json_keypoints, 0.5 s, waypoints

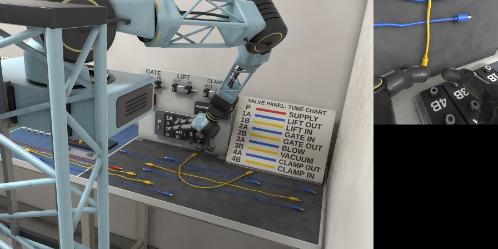R 854 16 915, 21 45 -87, 2 88 47, 17, tips 0 -21 158, 30 124 158, 0 19 160, -30 124 158. Camera -487 -442 1528, 88 33 -34, 37 -93 6
{"arm": {"points": [828.9, -38.6, 1018.9, 853.5, -0.7, 906.2, 854.4, 31.8, 923.3], "thumb": [0.0, -21.5, 158.0], "index": [30.3, 123.7, 157.7], "middle": [0.0, 18.6, 160.3], "ring": [-30.3, 123.8, 157.8]}}

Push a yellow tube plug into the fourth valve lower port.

{"arm": {"points": [828.9, -38.4, 1018.9, 853.7, 6.8, 910.1, 854.2, 24.5, 919.4], "thumb": [0.0, -13.3, 158.1], "index": [30.3, 124.9, 156.6], "middle": [0.0, 9.0, 160.3], "ring": [-30.3, 125.3, 156.9]}}
